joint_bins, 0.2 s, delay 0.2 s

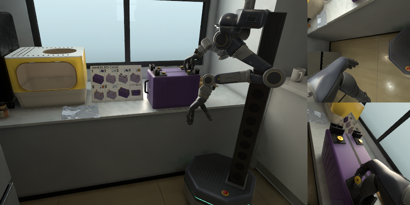R joints 52 52 -100 129 16 -99 74, 384 -131 963, 0 0 -100, 99 -14 0, 19, tips 15 30 124, 24 64 125, 6 65 125, -11 43 56, -22 42 51. L joints -13 -57 17 129 0 -63 -1, 128 306 812, -44 26 -86, -90 -4 44, 96, tips 15 12 123, 21 -106 124, 4 -106 125, -13 -107 122, -28 -104 102. Torso joints 637. Base. Camera -150 1357 1392, 44 -80 -41, -87 -50 3

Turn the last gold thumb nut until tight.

135 131 126 130 132 138 119 50 127 119 130 129 134 130 128 134 130 128 128 128 128 128 128 128 128 128 128 128 128 128 255 128 128 128 128 128 128 128 128 128 128 128 128 128 128 128 128 128 128 128
